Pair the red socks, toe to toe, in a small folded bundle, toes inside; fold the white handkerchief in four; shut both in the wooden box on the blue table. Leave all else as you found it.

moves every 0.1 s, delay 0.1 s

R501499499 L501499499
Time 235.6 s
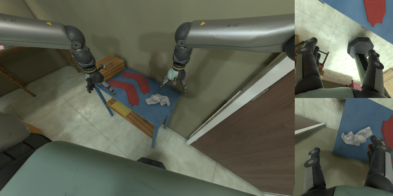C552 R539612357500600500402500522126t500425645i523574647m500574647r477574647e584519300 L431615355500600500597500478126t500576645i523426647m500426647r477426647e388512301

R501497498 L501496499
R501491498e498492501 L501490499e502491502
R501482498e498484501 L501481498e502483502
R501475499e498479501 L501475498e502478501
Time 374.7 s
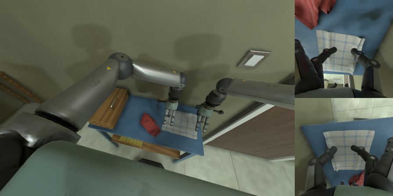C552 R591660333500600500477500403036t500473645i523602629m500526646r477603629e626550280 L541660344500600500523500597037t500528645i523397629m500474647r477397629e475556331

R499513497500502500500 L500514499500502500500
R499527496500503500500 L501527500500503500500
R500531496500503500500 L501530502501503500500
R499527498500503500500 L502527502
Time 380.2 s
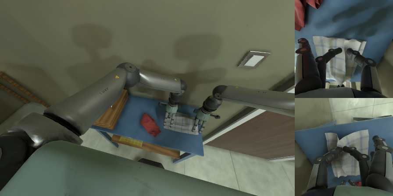C552 R591671331500600500472500404000t500487644i523578645m500504644r477580644e625556281 L544673345500600500526500597020t500520644i523402633m500482646r477403634e481565328

L501504500t500503501i500496496r500493494
L502505500500499500500t500500501m500501500r500497497
L502506499500499500500i500499499r500499499
L501508499500499500500
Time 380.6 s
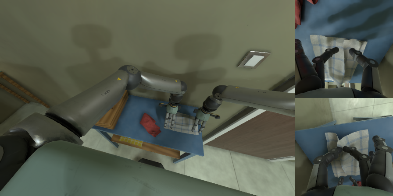C552 R591671331500600500472500404000t500487644i523578645m500504644r477578645e625556281 L545675345500600500524500597025t500522645i523398630m500480647r477398629e482567327

L499510500500499500500t500499500
L499512500t500499500
L499510499t500499500m500501500
L499504499t500498500
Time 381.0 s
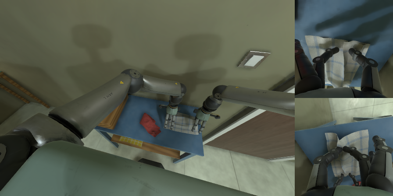C552 R591671331500600500472500404000t500487644i523578645m500504644r477578645e625556281 L545680346500600500523500597023t500521645i523397629m500480647r477397629e484570326

Lt500499500m500503499
Lt500496499i500503502m500508497r500503502
Lt500494498i500506505m500511496r500506505
Li500506505r500506505
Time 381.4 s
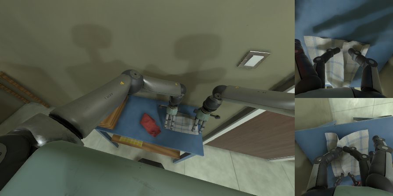C552 R591671331500600500472500404000t500487644i523578645m500504644r477578645e625556281 L545680346500600500523500597014t500519644i523400631m500487645r477400631e484570326

Lt500502501i500497498m500495502r500497498
Lt500504502m500491503
Lt500502502m500497503
Lt500498501m500503501
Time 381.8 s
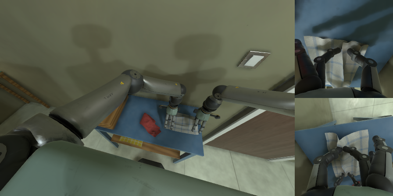C552 R591671332500600500472500404000t500487644i523578645m500504644r477578645e625556281 L545680346500600500523500597016t500518644i523398629m500484646r477398630e484570326

hold
Lt500497501m500505500
Lt500497501m500505500
Lt500497501m500505500
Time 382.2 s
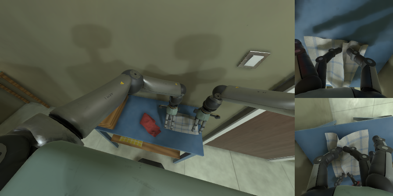C552 R591671332500600500472500404000t500487644i523578645m500504644r477578645e625556281 L545680346500600500523500597008t500515644i523398629m500489647r477398630e484570326

Lt500496500m500505500
Lt500496500m500505500
Lt500496500m500505500
Lt500496501m500505500
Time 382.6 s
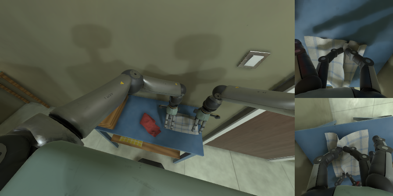C552 R591671332500600500472500404000t500487644i523578645m500504644r477578645e625556281 L545680346500600500523500597001t500512645i523398629m500493647r477398630e484570326

L498502498t500501500m500506499
Lt500496499m500507497
Lt500486494i500502502m500521489r500502502
Lt500477488i500505505m500533478r500505504
L498499498t500474486i500508507m500537474r500508507
L498490498i500507506
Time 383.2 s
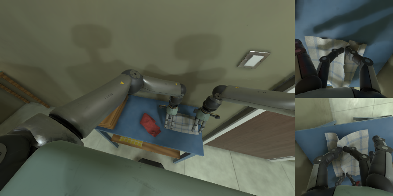C552 R591671332500600500472500404000t500487644i523578645m500504644r477578645e625556281 L545680346500600500523500597000t500512645i523401632m500495647r477401633e484570326

L499480499i500506505r500506505
L499474499i500506504r500507505
L498478498i500505503r500505503
L498488499i500503502r500503502
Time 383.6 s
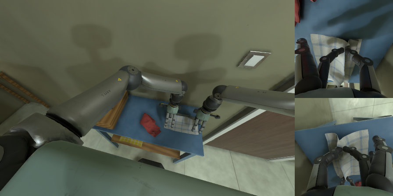C552 R591671331500600500472500404000t500487644i523578645m500504644r477578645e625556281 L545672345500600500523500597000t500512645i523409639m500495647r477410639e481565328

Li500505503
Li500506503
L499499499i500504502
Li500504502
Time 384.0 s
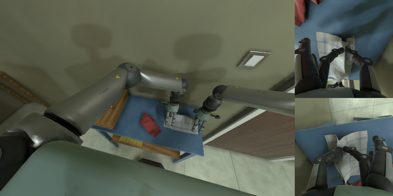C552 R591671331500600500472500404000t500487644i523578645m500504644r477578645e625556281 L545671345500600500523500597000t500512645i523415642m500495647r477413642e481564328

Li500505502
hold
R498498499 L499498499i500504502r500498499
R498496499 L498496498i500503501
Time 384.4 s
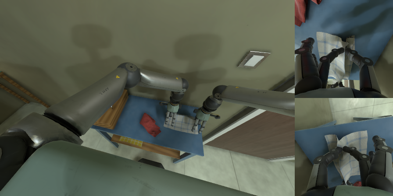C552 R591671331500600500472500404000t500487644i523578645m500504644r477578645e625556281 L545670345500600500523500597000t500512645i523421644m500495647r477413641e481564328

R498492498 L498493497i500502501
R498489496 L497490495
R497487495 L496486493e497489503
R496484494 L494484491
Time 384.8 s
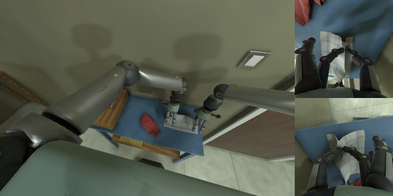C552 R590666330500600500472500404000t500487644i523578645m500504644r477578645e626553280 L544666344500600500523500597000t500512645i523422645m500495647r477412640e479561329

R496481492 L494481490
R495479490500499500500 L494478488
R495477489e504486494 L493477486
R494477488500499500500 L493477484
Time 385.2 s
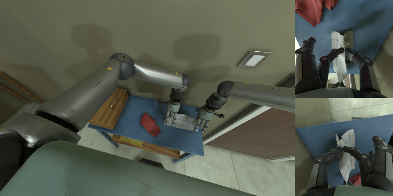C552 R589658327500600500473500404000t500487644i523578645m500504644r477578645e629548276 L542657339500600500523500597000t500512645i523422645m500495647r477411640e475555331

R495478486500498499500 L492478483e493481503
R495480487 L493480484e497480500
R495483489500498500500 L494484486e497485500
R496486490 L495487488500500500500
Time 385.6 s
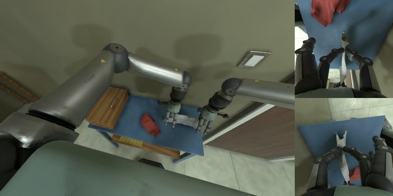C552 R587649322500600501476501403000t500487644i523578645m500504644r477578645e631544273 L540649332500600500523500597000t500512645i523422645m500495647r477411640e472547332

R497489491499499500500 L496489491
R497491494 L497491493
R497495495 L497495495
R498497497 L498497497
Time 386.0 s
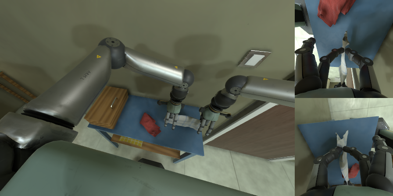C552 R586645319500600500477500403000t500487644i523578645m500504644r477578645e632542271 L539645330500600500523500597000t500512645i523422645m500495647r477411640e471544333

hold
hold
hold
hold
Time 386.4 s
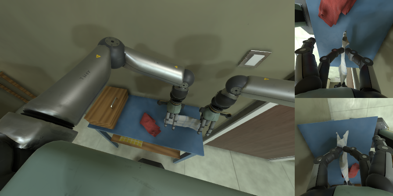C552 R586645319500600500477500403000t500487644i523578645m500504644r477578645e632542271 L539645329500600500523500597000t500512645i523422645m500495647r477411640e471544333

hold
hold
hold
hold
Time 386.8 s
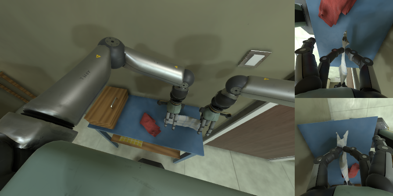C552 R586645319500600500477500403000t500487644i523578645m500504644r477578645e632542271 L539645329500600500523500597000t500512645i523422645m500495647r477411640e471544333

hold
hold
hold
R499509501 L499509500
R500519503 L500519503
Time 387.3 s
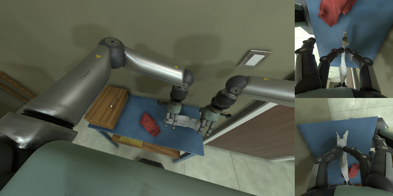C552 R586646319500600500477500403000t500487644i523578645m500504644r477578645e632543271 L539645329500600500523500597000t500512645i523422645m500495647r477411640e471545333

R501523506 L501524507
R501522510 L501522509
R502521512e493508512 L501521512
R502520514 L502520515
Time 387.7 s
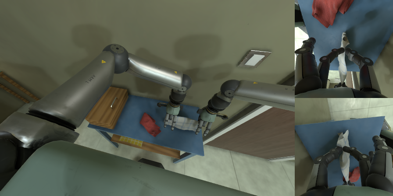C552 R587656322500600499477499403000t500487644i523578645m500504644r477578645e629548275 L540656333500600500523500597000t500512645i523422645m500495647r477411640e473552332

R503519517 L503520517
R504520517 L503520517
R504518518 L503518518
R503518518 L504518517
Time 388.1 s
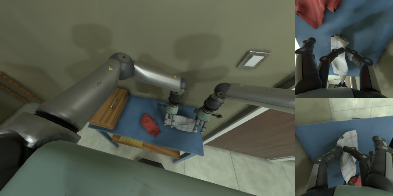C552 R589666330500600499477499403000t500487644i523578645m500504644r477578645e625553281 L541666340500600500523501597000t500512645i523422645m500495647r477411640e477558330

R503517517 L503517517
R503515516 L503516516
R503513516 L503514516
R503512515 L503513515
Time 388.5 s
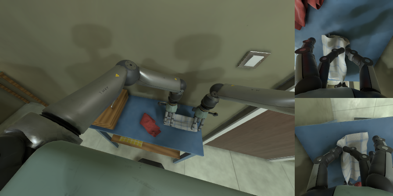C552 R590673338500600499477499403000t500487644i523578645m500504644r477578645e620558286 L543673348500600500523500597000t500512645i523422645m500495647r477411640e483564327

R503511515 L503511515
R503510514t500523488 L502510513t500475486m500536475
R501506509t500515492i500506497m500481489r500506497 L501506509t500483491i500493497m500525484r500496497
Rt500500498i500514492m500502499r500517490 Lt500500497i500486492m500501495r500491493
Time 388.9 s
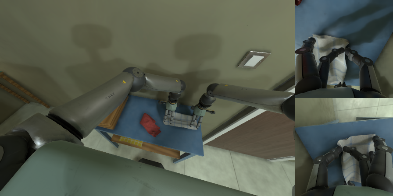C552 R592679344500600499477499403000t500487644i523578645m500504644r477578645e616562289 L545678354500600500523500597000t500512645i523422645m500495647r477411640e487568324

R499499500t500488500i500519489m500518502r500518489 L499499501t500512499i500478486m500483499
R500499500t500486501i500516489m500521503 Lt500515500i500482487m500480500r500492493
R500499501i500512490m500519503r500512491 L499499500t500515502i500488491m500481502r500492494
Rt500493501i500507494m500508501 L499499500t500508501i500494495m500491501
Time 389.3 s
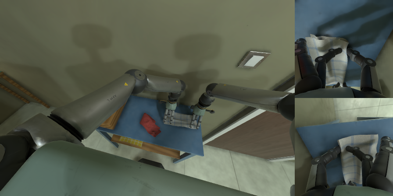C552 R592679345500600500477500403024t500478644i523597634m500520646r477596635e616562290 L545679355500600500523500597023t500521644i523401632m500480646r477402633e488569324

R499499501t500498500 L499499501m500498500
hold
R499499500 L498499500t500499500
R500499501 L498499500t500499500
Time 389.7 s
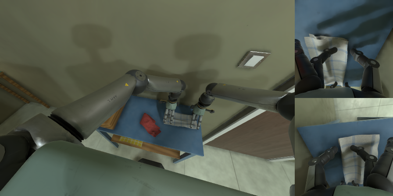C552 R592679345500600500477500403032t500475645i523603629m500524647r477602629e615562290 L545679356500600500523500597033t500526645i523397629m500475646r477398629e488569323

L499500501
R499496500 L499497500
R498483497 L498483497e493494505
R498468494e509480495 L496467494e486484511
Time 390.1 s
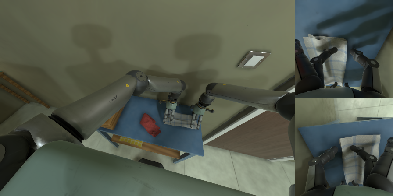C552 R592678346500600500477500403032t500475645i523602629m500524647r477602629e616560289 L545678356500600500523500597032t500525645i523397629m500475646r477398629e487568324

R498461491 L495460491e483476511
R497461490 L494458489e486472510
R498466488 L491459487e485470509
R500468487500500500500 L489457485
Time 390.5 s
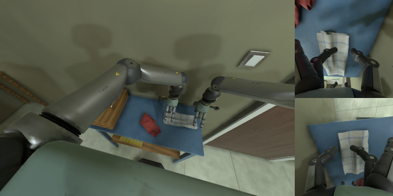C552 R592662343500600500477500403032t500475645i523602629m500524646r477603629e622550285 L544660353500600501523499597032t500525645i523397629m500475646r477398629e479555330

R501470484 L485455483
R500471483 L483455481
R500471482 L481453480e478464503
R501472481 L482455480e482457498
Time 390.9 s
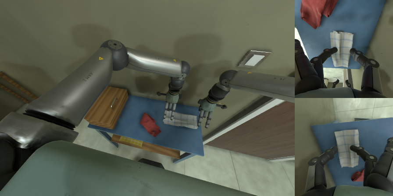C552 R593649336500600501477501403032t500475645i523602629m500524646r477603629e627543277 L538641346500600501523499597032t500525645i523397629m500475646r477398629e468541333

R502472481 L482454480e481458496
R501474482 L483457481e484460493
R500483489 L489473488e491471493
R499494496 L495491495e499491497
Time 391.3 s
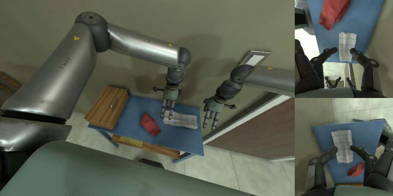C552 R594638329500600501477501403032t500475645i523602629m500524646r477603629e631538271 L531623338500600501523499597032t500525645i523397629m500475646r477398629e461524330

hold
hold
hold
hold
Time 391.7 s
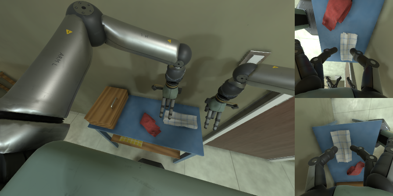C552 R594638328500600500477500403032t500475645i523602629m500524646r477603629e631538271 L530623337500600500523500597032t500525645i523397629m500475646r477398629e461524330

R498498498
R498498498
L499499499
hold
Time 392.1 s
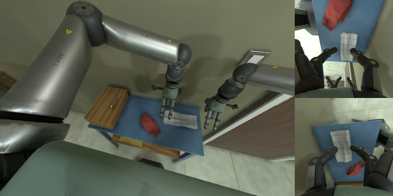C552 R594638328500600500477500403032t500475645i523602629m500524646r477603629e631538271 L531623338500600500523500597032t500525645i523397629m500475646r477398629e461524330

hold
hold
Rt500497501i500499501m500502501r500499501
Rt500485504i500492506m500514503r500492506
Rt500471505i500482513m500527504r500486511
